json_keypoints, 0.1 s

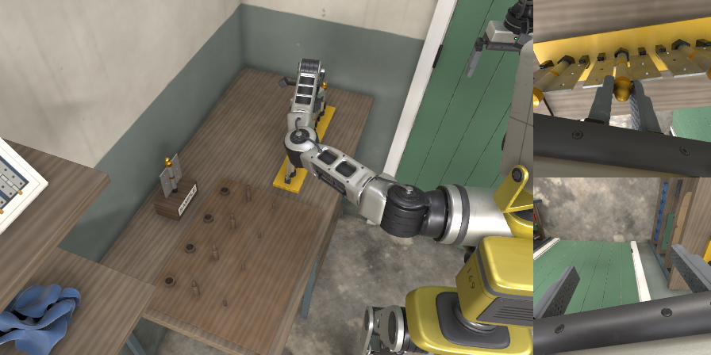R 403 -4 478, 0 0 -100, 0 100 0, 110. L 537 437 151, 0 0 -100, 80 -59 0, 21. Base. Camera -503 453 1082, 65 7 -76, 11 -99 0
{"right": {"points": [403.4, -4.4, 597.5, 403.4, -69.4, 477.5, 403.4, 60.6, 477.5]}, "left": {"points": [537.1, 437.6, 270.8, 553.3, 424.9, 150.8, 520.6, 449.1, 150.7]}, "base": [0.0, 0.0, 0.000]}

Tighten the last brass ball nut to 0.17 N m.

{"left": {"points": [536.0, 437.5, 270.8, 540.8, 427.8, 150.9, 532.7, 446.1, 150.8]}}
